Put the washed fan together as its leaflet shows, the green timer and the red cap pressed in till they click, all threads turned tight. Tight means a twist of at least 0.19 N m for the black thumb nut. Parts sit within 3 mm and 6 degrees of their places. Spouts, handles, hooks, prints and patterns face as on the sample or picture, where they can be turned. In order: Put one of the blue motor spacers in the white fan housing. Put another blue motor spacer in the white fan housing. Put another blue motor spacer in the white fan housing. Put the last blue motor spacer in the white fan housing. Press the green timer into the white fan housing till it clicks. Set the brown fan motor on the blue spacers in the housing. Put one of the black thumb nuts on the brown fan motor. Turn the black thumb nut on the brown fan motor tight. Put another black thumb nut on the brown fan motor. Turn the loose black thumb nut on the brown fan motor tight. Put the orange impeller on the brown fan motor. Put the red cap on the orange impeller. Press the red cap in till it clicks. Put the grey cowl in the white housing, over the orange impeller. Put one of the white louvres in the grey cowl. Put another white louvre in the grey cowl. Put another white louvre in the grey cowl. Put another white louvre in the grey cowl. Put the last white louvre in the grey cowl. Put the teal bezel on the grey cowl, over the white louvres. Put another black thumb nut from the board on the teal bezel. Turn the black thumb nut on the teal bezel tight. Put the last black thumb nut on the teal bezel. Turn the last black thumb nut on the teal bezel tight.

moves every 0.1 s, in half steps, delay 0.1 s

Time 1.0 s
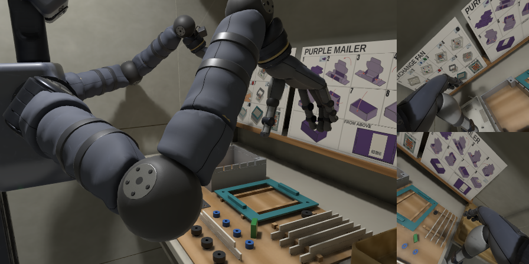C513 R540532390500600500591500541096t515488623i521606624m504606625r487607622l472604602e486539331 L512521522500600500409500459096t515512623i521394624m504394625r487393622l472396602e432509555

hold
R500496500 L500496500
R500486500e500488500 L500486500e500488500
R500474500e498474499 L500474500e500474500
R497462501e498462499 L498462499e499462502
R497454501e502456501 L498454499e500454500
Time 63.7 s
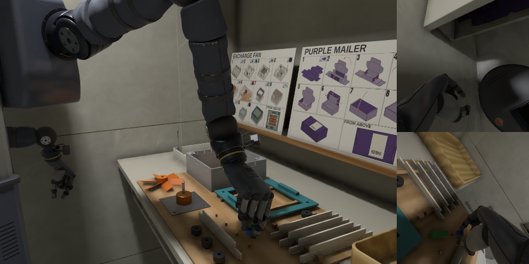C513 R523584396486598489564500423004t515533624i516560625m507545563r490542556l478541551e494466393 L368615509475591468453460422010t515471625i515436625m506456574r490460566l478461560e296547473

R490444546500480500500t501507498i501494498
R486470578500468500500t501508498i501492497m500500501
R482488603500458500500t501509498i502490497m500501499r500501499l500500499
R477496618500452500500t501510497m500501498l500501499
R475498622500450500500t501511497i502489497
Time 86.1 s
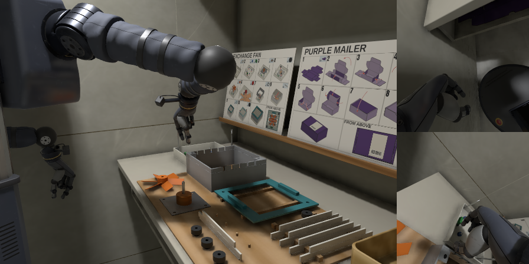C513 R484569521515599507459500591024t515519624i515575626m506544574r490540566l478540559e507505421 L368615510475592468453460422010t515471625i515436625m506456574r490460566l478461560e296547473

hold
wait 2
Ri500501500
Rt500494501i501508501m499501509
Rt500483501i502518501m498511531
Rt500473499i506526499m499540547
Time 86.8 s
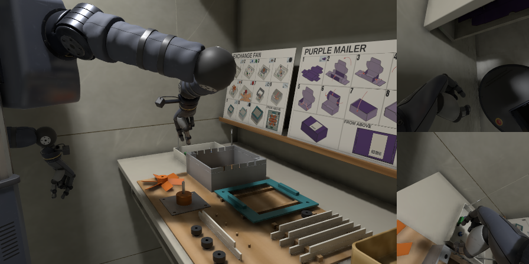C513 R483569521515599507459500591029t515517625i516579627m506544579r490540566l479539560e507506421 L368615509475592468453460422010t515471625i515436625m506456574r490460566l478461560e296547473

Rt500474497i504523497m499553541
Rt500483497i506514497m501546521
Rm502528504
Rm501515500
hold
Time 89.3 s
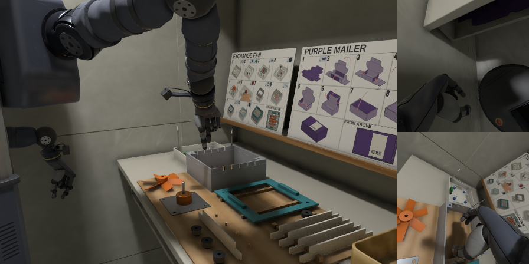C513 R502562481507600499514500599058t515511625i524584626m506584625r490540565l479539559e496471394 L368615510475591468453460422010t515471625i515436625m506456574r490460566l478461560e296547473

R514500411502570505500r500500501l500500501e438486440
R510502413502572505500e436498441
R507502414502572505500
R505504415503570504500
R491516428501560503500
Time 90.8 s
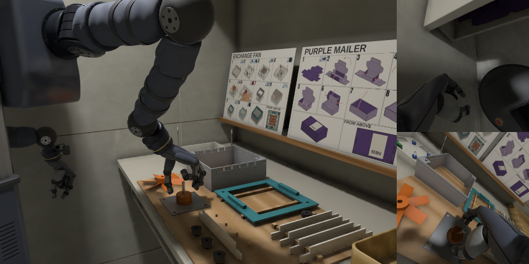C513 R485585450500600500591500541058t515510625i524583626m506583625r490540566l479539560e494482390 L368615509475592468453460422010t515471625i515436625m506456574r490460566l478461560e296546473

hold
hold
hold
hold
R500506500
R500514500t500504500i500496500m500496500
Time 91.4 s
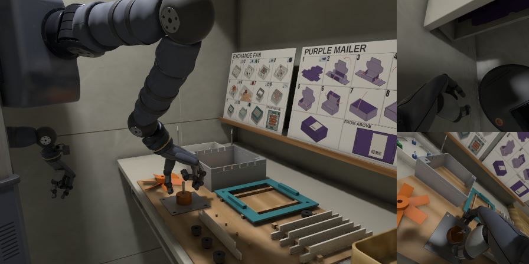C513 R485585450500600500591500541058t515510625i524583626m506583625r490540566l479539560e494482390 L368615509475592468453460422010t515471625i515436625m506456574r490460566l478461560e296546473

R500522500t500505500i500495500m500495500
R499526502m500495500
R499524502t500504500i500495500m500495500
R499516502t500504500i500495500m500495500
R498508499t500504500i500495500m500495500
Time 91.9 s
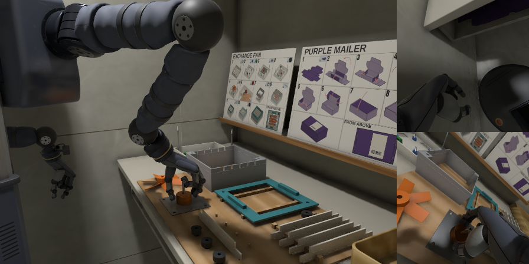C513 R485591450500600500591500541048t515515625i524578626m506578625r490540566l479539560e499486397 L368615509475592468453460422010t515471625i515436625m506456574r490460566l478461560e296546473

Rt500504500i500494500m500495500
Rt500504500i500494500m500495500
Rt500500499i500499500m500499500
Rt500511498i499495499m500496498r500500499l500500499
Rt501522495i499491498m500491497r500500497l501500497
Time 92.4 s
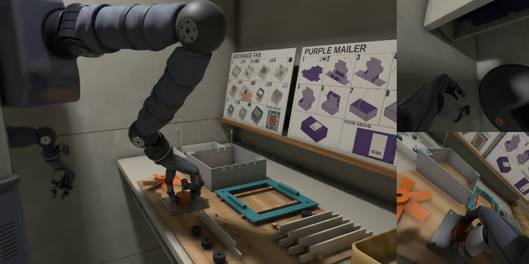C513 R485592450500600500591500541040t515517624i524572626m506573626r490540566l479539560e500486398 L368615509475592468453460422010t515471625i515436625m506456574r490460566l478461560e296546473

Rt502530492i499486496m500487495
Rr500500497
Rt502529492i498485496m500485495r500500497l501500497 L500498500
R500488500r500500497e498488499 L500490500e500490500
R500472500t503529492r500500497e498472499 L500474500e500474500
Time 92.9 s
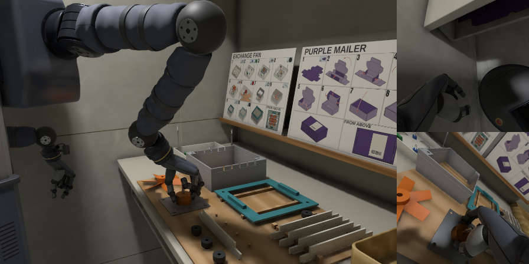C513 R485592450500600500591500541036t515520624i524571625m506572625r490540562l479539556e500486398 L368615509475592468453460422010t515471625i515436625m506456574r490460566l478461560e296546473

R499458502r500500497l500500498e497460496 L500460500e500462500
R499450502e492454489 L498454499e500458500
R499452502e496454491 L498458499e500458500
R500464500r499501498l500501498e504462506 L500468500e502460501
R500482500e508480511 L499484502e502476501
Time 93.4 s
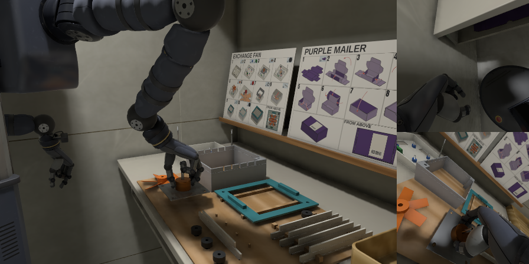C513 R485581450500600500591500541036t515520624i524571625m506572625r491540559l479539553e499476397 L368604509475592468452460422010t515471625i515436625m506456574r490460566l478461560e296537473

Re503496504 Le500494500
hold
Rr500502499l500501499
hold
hold
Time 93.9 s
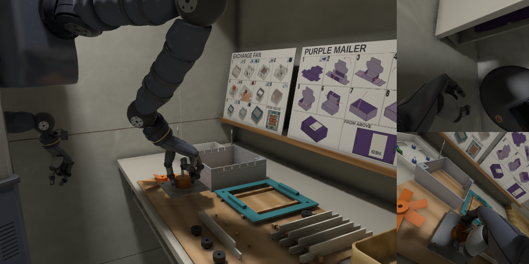C513 R485580450500600500591500541036t515520624i524571625m506572625r490541557l479541551e500474399 L368602510475592468453460422010t515471625i515436625m506456574r490460566l478461560e296534473

R500486500 L500500500
R503472499
R513458500500498500500e466466452 Le500500500
R524450501500496500500e458452450
R525460517500490500500e474464471
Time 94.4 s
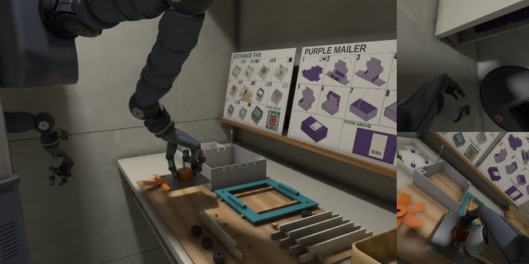C513 R487573450500600500591500542036t515520624i524571625m506572625r490542556l478541551e496470392 L368603509475591468453460422010t515471625i515436625m506456574r490460566l478461560e296534473

R520476546500480500500
R515490577500466500500
R513496603501456498500
R511498615500452500500
R511498620500450500500
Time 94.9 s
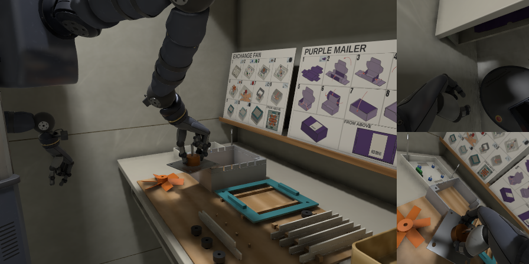C513 R492569469500600500575500567036t515520624i524571625m506572625r490542556l478541551e496468393 L368603509475592468453460422010t515471625i515436625m506456574r490460566l478461560e296534473

R513496621501448498500
R513496621501448498500
R511496620502450501500
R511496620502448501500
R511496620500448500500e533504599
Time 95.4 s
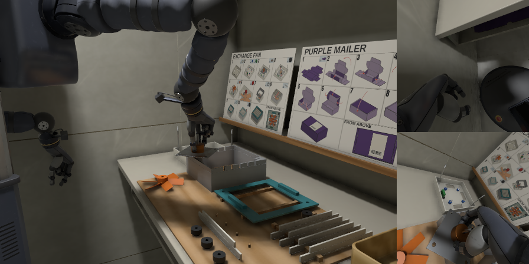C513 R495569502499600500534501594036t515520624i524571625m506572625r490542556l478541551e506477411 L368602509475592468453460422010t515471625i515436625m506456574r490460566l478461560e296534473

R512496618501450498500e529492615
R511496598501458498500e520480602
R507496571500468500500e511474584
R503496555502474501500e505472579
R503496551502476501500e501470579
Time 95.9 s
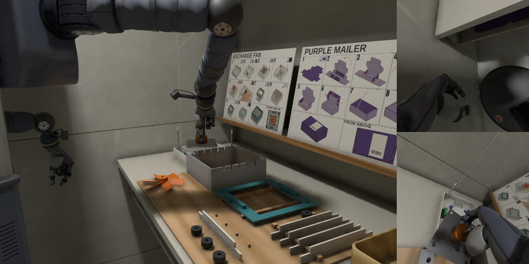C513 R498569529499600500495500600036t515520624i524571625m506572625r490542556l478541551e513475439 L368603510475591468453460422010t515471625i515436625m506456574r490460566l478461560e296534473

R508496551501478498500t504529491r500501499l500501500e497478572
R509496554499480497500e495502551
R506498550500480500500e495530533
R503498547500478500500
R503500547500478500500
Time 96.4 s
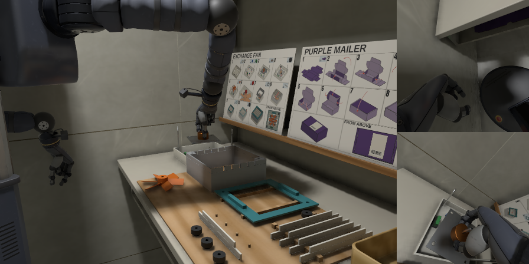C513 R500569543500600500475500597036t516521624i524571625m506572625r490543556l478542551e512473456 L368603510475592468453460422010t515471625i515436625m506456574r490460566l478461560e296533473

R503506551502478501500
R503522547502478501500
R501544530501486498500
R499560511
R500550500
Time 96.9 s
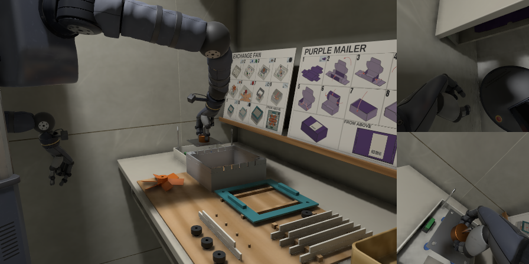C513 R501577554500600500459500591036t517521624i524571625m506572625r490543556l478542551e508487465 L368603510475591468453460422010t515471625i515436625m506456574r490460566l478461560e296533473

R501532498
R500512500
hold
Rt501529491m500486496
hold
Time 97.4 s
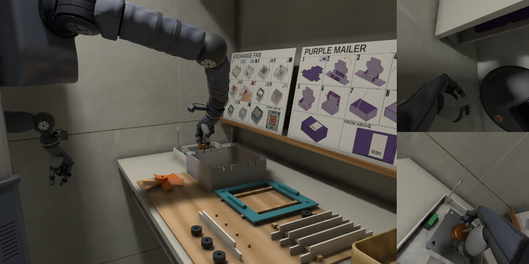C513 R501583554500600500459500591036t517521624i524571625m506572625r490543556l478542551e506493467 L368603510475591468453460422010t515471625i515436625m506456574r490460566l478461560e296533473

hold
hold
R500498500500498500500
R497502501
R497508501498496499500
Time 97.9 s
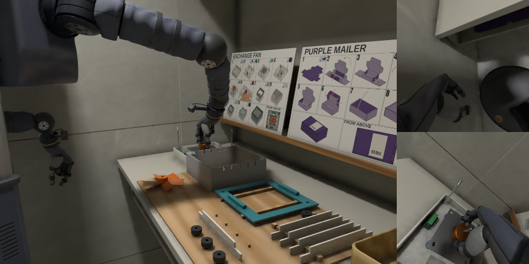C513 R501584554500600500458500591036t516521624i524571625m506572625r490543556l478542551e506494467 L368603510475591468453460422010t515471625i515436625m506456574r490460566l478461560e296533473

R500514500
R500520500t501522495i499489498m500489497
R498522499t500507499i499496499m500496499
R498516499t500499500i500501500m500501500
R500506500t500498500i500502500m500502500
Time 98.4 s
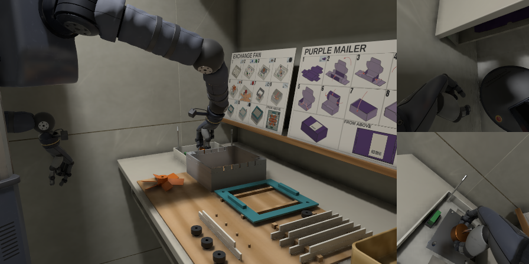C513 R501589554500600499457501590037t516520625i524572625m506572626r490543556l478542551e504497468 L368603510475591468453460422010t515471625i515436625m506456574r490460566l478461560e296533473

Rt500497500i500503500m500503500
Rt500497500i500504500m500504500
Rt500493500i500508500m500508500r500498504l500498504
Rt500495500i500506500m500506500r500499504l500499503
Rr500498507l501498506
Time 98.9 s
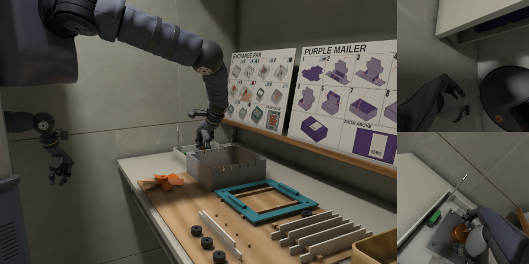C513 R501589554501600499457501590050t516514625i524579626m506579626r490542558l478541553e503498469 L368603510475592468453460422010t515471625i515436625m506456574r490460566l478461560e296533473

Rl501500503
Rr500500504l500500503
Rr500500502l500500502
Rr500500502e504498500 L500506500e500510500
R500498500e508500497 L500514500e500520500
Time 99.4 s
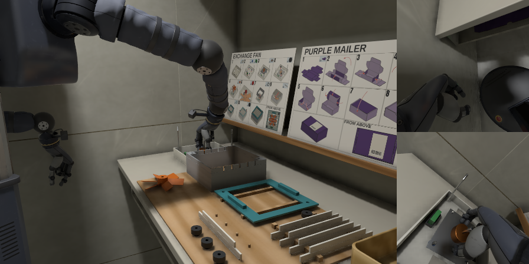C513 R501589554501600499457501590054t516512625i524581626m506581626r490541564l478540558e503498469 L368603510475592468453460422010t515471625i515436625m506456574r490460566l478461560e296533473

Rr500500502l501500501e510504494 L500522500e500526500
Rt499501500e510506494 L500528500e500530500
Re510508494 L500532500e500534500
Rl500499501e510510494 L500532500e500534500
R500500500e508510493 L500530500e500530500
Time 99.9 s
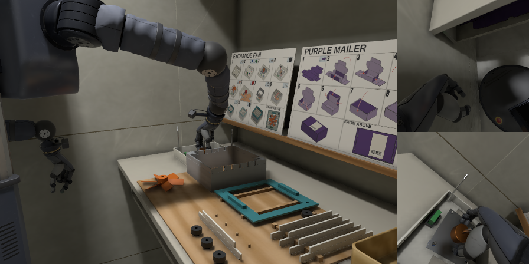C513 R501589554501600499457501590054t515512625i524581626m506581626r490541566l479540559e506499467 L368610509475591468453460422010t515471625i515436625m506456574r490460566l478461560e296540473

Re507510495 L500524500e500526500
L500516500e500518500
L500508500
R500500500
hold
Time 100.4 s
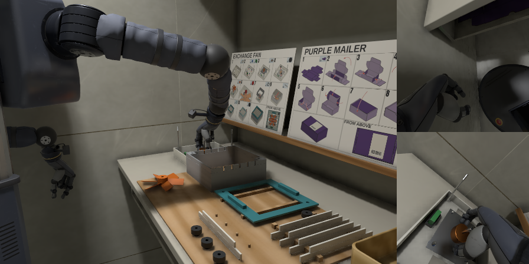C513 R501589554501600499457501590053t515512625i524581626m506581626r490541566l479539560e508501466 L368615509475591468453460422010t515471625i515436625m506456574r490460566l478461560e296546473

hold
hold
R500484500
R500462500
R501430498
R499410493t500504500i500496500m500495500e516440477
